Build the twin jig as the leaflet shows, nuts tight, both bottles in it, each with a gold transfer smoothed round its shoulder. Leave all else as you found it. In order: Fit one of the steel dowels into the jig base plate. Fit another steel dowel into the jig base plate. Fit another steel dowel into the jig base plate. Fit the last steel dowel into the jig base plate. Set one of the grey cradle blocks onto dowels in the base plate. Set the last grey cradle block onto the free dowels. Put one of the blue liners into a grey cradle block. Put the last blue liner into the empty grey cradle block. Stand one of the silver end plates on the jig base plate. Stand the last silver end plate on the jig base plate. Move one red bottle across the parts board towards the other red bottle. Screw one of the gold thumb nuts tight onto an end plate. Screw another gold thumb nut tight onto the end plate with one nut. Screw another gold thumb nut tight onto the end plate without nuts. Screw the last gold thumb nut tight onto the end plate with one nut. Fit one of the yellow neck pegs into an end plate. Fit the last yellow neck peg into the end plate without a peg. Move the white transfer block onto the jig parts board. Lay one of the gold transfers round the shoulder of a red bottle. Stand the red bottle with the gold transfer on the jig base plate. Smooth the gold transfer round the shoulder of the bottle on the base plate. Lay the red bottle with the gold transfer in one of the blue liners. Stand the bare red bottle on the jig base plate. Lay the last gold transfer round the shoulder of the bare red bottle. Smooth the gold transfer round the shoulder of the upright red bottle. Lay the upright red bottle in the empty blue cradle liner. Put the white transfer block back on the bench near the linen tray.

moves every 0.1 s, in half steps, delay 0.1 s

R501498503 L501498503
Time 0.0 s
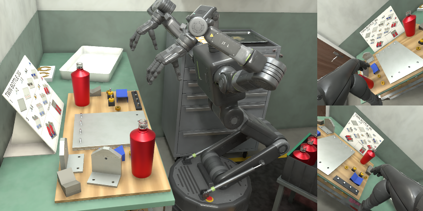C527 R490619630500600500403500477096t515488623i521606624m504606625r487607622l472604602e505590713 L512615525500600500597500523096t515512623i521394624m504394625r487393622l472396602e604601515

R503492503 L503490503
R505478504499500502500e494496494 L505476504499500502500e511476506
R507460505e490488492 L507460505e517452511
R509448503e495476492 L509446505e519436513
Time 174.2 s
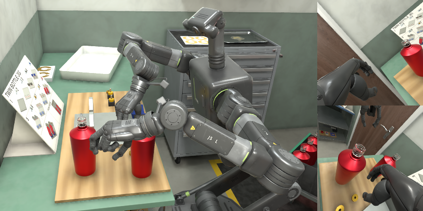C527 R483660500502600496440498420040t515519624i524574626m506574626r490540566l479539559e474608598 L471631430458591500591542502040t515481624i524425626m507426625r490460566l479461559e584627413

R509594522507476505500
R507574515503484503500
R505550510502490501500
R502526505
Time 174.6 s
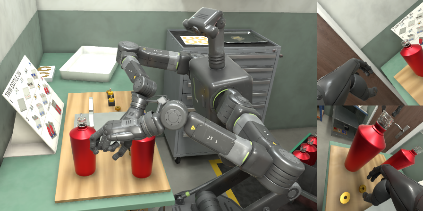C527 R485676503500600500451500413040t515519624i524574626m506574626r490540566l479539559e472618601 L471631430458591500591542502040t515481624i524425626m507426625r490460566l479461559e584627413

R501512503
hold
hold
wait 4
R501498503
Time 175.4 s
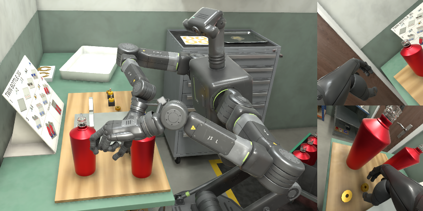C527 R485678503501600500452500413040t515519624i524574626m506574626r490540566l479539559e471619600 L471631430458591500591542502040t515481624i524425626m507426625r490460566l479461559e584627413

R499498502
hold
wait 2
R501512504499500502500
R501524504e499508496
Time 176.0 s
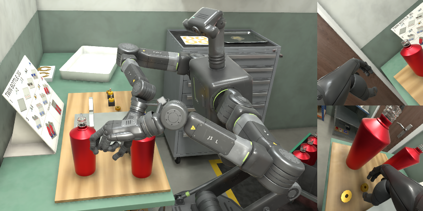C527 R484678503500600500452500413040t515519624i524574626m506574626r490540566l479539559e471620601 L471631430458591500591542502040t515481624i524425626m507426625r490460566l479461559e584627413

R501526504
R501520503
R501512503
hold
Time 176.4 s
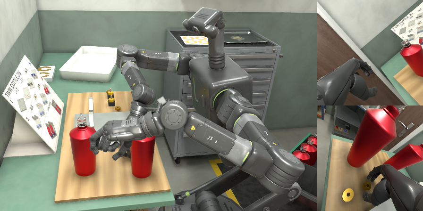C527 R484684504500600500452500413040t515519624i524574626m506574626r490540566l479539559e471622600 L471631430458591500591542502040t515481624i524425626m507426625r490460566l479461559e584627413

hold
hold
Rt500506500i500495500m500494500
hold
Ri500494500m500494500
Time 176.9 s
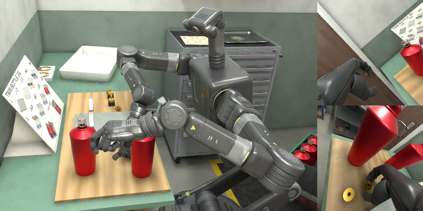C527 R484684504500600500452500413032t515523624i524571626m506570626r490540566l479539559e471622600 L471631430458591500591542502040t515481624i524425626m507426625r490460566l479461559e584627413

Rt500504500i500494500m500494500
Rt500504500i500494500m500494500
Rt500504500i500494500m500494500
Rt499500500i500499500m500494500
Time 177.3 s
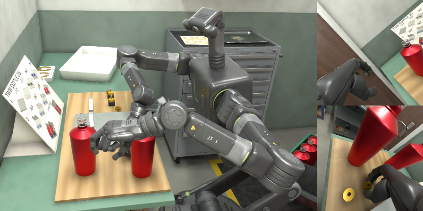C527 R484684504500600500452500413023t515526625i524565626m506563626r490540566l479539559e471622600 L471631430458591500591542502040t515481624i524425626m507426625r490460566l479461559e584627413

Rt500506499i499497499m500498499
Rt501515496i499494498m500495497r500501498l500501498
Rt502518495i499492498m500495497r500500497l501500497
Rm500494497r500500497l501501497
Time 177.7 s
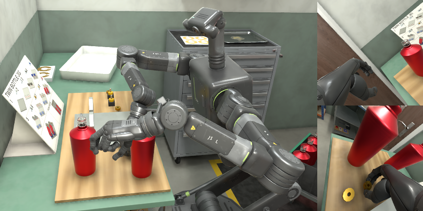C527 R484684504500600500452500413020t515528624i524564626m506562625r490540564l479539558e471622600 L471631430458591500591542502040t515481624i524425626m507426625r490460566l479461559e584627413

Ri498490497m500493497r500500497l501501497
Rt501516496r500500497
Ri498489497r500500497l500500498
Rt502517495r500500497l500500498
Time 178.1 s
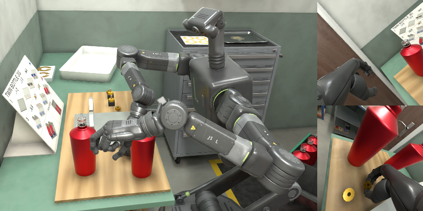C527 R484684504500600500452500413020t515528624i524564626m507562625r490540561l479540554e471622600 L471631430458591500591542502040t515481624i524425626m507426625r490460566l479461559e584627413

R499486502t502518495m499492497l500500498
R494466504500498500500r500501497l500501498
R478444507500492500500t502519494i498489496
R459426513500484500500l500501499
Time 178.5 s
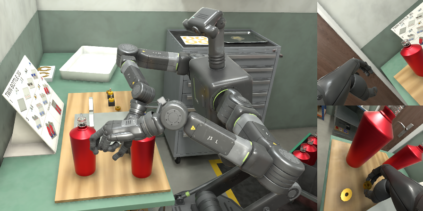C527 R482678504500600500454500411019t515528624i524564626m506561625r490541557l478541552e471619602 L471631430458591500591542502040t515481624i524425626m507426625r490460566l479461559e584627413

R443414516500478500500i498488496r499501499l500501499
R438410518499476502500t503521493
R438410518500476500500t503522493i498487496m500491496r500502499
R438408518500474500500e506478517
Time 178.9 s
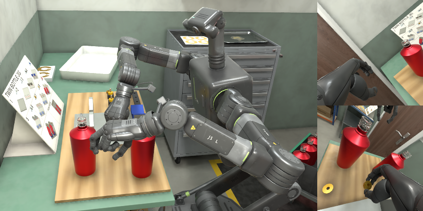C527 R469660507500600500469500405019t515529624i524564626m506561625r490542556l478542551e473613610 L471631430458591500591542502040t515481624i524425626m507426625r490460566l479461559e584627413

R434416518500474500500
R427428520499472502500
R415450524500470500500
R403472526500468500500 L501496503
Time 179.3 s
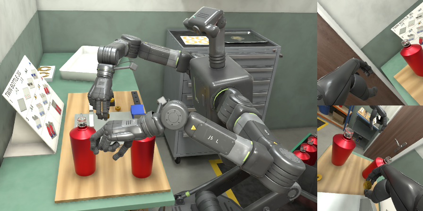C527 R453645511500600500489500401019t515529624i524564626m506561625r490543556l478542551e473612610 L471631430458591500591542502040t515481624i524425626m507426625r490460566l479461559e584627413

R401498528500468500500
R401516526499468502500
R424544521499472502500
R459578513499480502500e494540475
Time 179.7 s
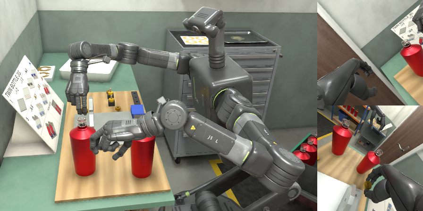C527 R433649516501600500511499401019t515529624i524564626m506561625r490543556l478542551e472619600 L471631430458591500591542502040t515481624i524425626m507426625r490460566l479461559e584627413

R485596507499486502500e496546494
R496596505501492503500
R501578504501494503500
R501556503
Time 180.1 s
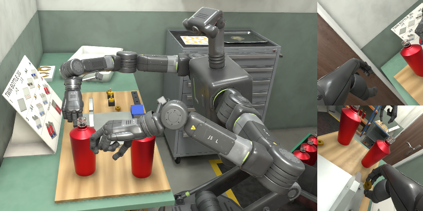C527 R431668517500600500519500402019t515529624i524564626m506561625r490543556l478542551e471629600 L471631430458591500591542502040t515481624i524425626m507426625r490460566l479461559e584627413

R501530503
R501514503m500492497
R501504503
hold
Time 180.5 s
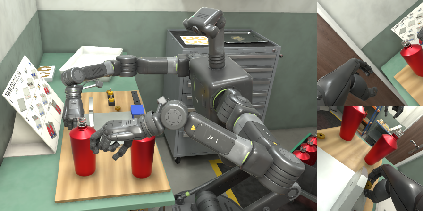C527 R431673517500600500519500402019t515529624i524564626m506561625r490543556l478542551e471632600 L471631430458591500591542502040t515481624i524425626m507426625r490460566l479461559e584627413

hold
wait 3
R502504501498500499500
R503508499
R503510499
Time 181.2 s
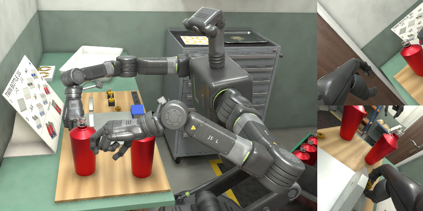C527 R431674516500600499519499402019t515529624i524564626m506561625r490543556l478542551e471633600 L471631430458591500591542502040t515481624i524425626m507426625r490460566l479461559e584627413

R502508501
hold
hold
hold
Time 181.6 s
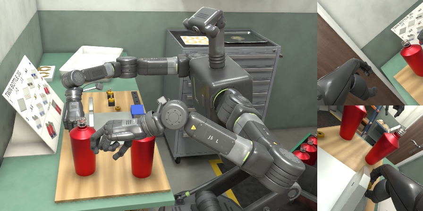C527 R431675516500600499519499402019t515529624i524564626m506561625r490543556l478542551e471633600 L471631430458591500591542502040t515481624i524425626m507426625r490460566l479461559e584627413

R501494503
R501486503
R501486503
R503488503
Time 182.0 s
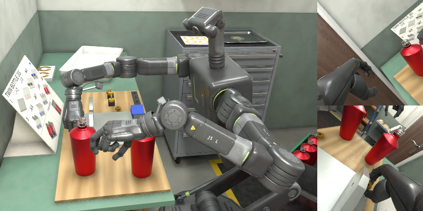C527 R431674516500600499519499402019t515529624i524564626m506561625r490543556l478542551e471633600 L471631430458591500591542502040t515481624i524425626m507426625r490460566l479461559e584627413

R503494503
hold
hold
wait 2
R499502504501500498500
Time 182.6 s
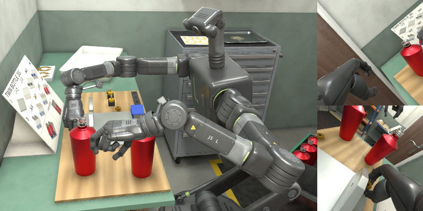C527 R431673516500600499519499402019t515529624i524564626m506561625r490543556l478542551e471632600 L471631430458591500591542502040t515481624i524425626m507426625r490460566l479461559e584627413

R496506505
R498510506
R501510503
R501506503
